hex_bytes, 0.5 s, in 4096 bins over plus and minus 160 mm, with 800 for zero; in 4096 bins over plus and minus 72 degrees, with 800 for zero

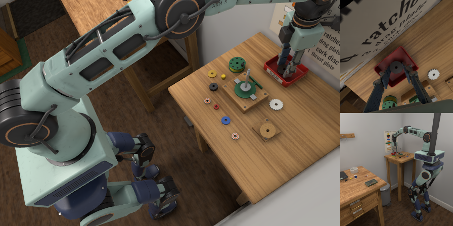R 270 626 465, 0 100 -1, 12 -1 -99, 43. Base. Camera 1479, -17 87 46, 98 19 0

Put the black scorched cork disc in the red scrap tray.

7FC80283B800800800BBA800800800
